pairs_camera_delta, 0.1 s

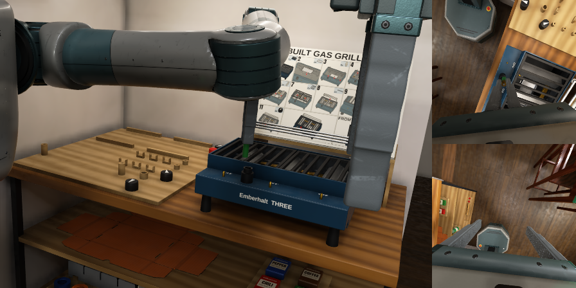R 124 16 368, -8 96 27, -29 24 -93, 128. L 74 -15 1021, -9 96 28, -9 -29 95, 13. Base. Camera 468, 8 -96 -27

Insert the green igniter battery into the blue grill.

R: position x=+0 y=+0 z=+0 rotation rx=+0.0 ry=+0.0 rz=-0.1 | L: position x=+9 y=+13 z=-3 rotation rx=-0.2 ry=+0.1 rz=-0.5 grip=-13 | base forward=+0 left=+0 turn_left=+0.0
